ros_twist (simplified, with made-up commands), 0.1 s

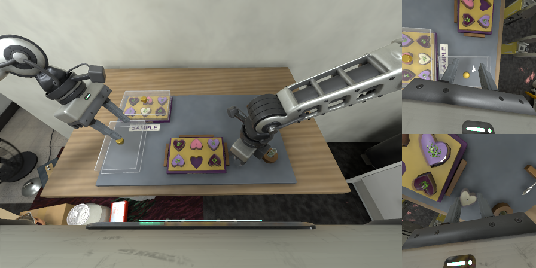R 301 -128 34, 0 0 -100, 71 -70 0, 36. L 345 218 135, -7 -42 -91, -99 16 1, 46. Base. Head 0 58. Camera 109 0 477, 53 0 -85, 0 -100 0

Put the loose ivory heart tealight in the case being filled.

right_twist: {linear: {x: 0.000, y: 0.000, z: 0.000}, angular: {x: 0.00, y: 0.00, z: 0.00}}
right_gripper: {position: 0.034}
left_twist: {linear: {x: 0.000, y: 0.000, z: 0.000}, angular: {x: 0.00, y: 0.00, z: 0.00}}
left_gripper: {position: 0.046}
cmd_vel: {linear: {x: 0.000, y: 0.000}, angular: {z: 0.00}}
head: {pan: 0.00, tilt: 0.00}
